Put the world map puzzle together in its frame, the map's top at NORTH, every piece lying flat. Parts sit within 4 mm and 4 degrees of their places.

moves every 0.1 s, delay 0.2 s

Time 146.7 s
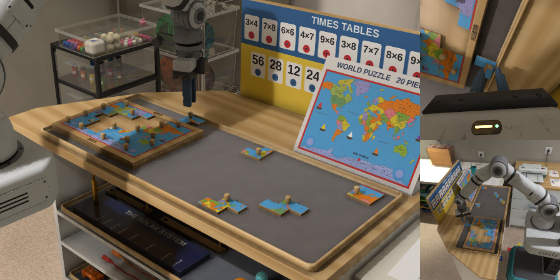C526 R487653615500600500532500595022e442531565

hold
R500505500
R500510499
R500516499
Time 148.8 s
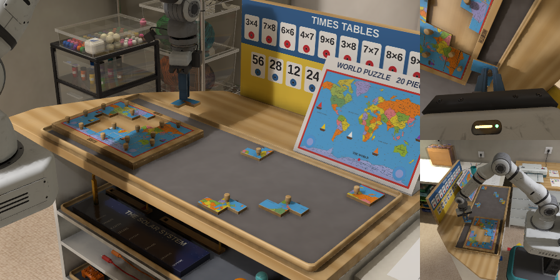C526 R480646613501600500512500599011e436523561

R457492487500471501500
R456497487499471500500
R456499487499471500500
R456500487500471500500
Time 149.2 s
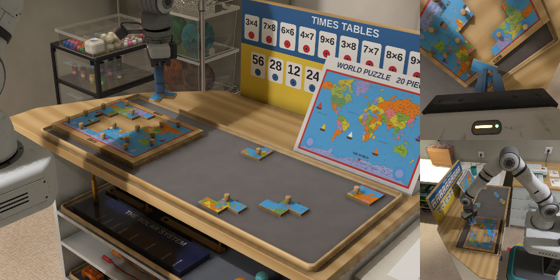C526 R463642608500600500472500596011e426515557

R456500487500471501500
R456500487500471501500
R456501487500471501500
R457504487500471500500
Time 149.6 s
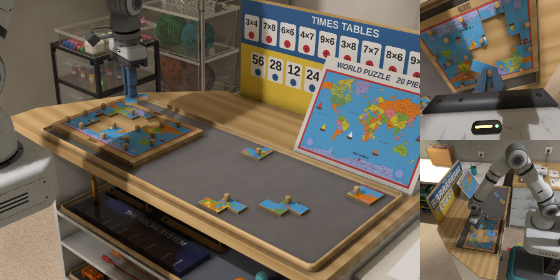C526 R445642603500600500436500577011e417510555

R461508488500472500500
R467511491500472500500
R476512493500477501500
R483511495500483501500
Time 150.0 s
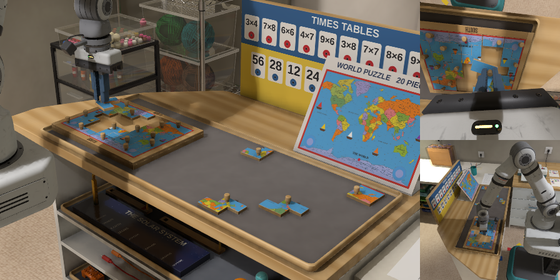C526 R430645599500600500411500546011e410507554

R491507497500491501500
hold
hold
hold
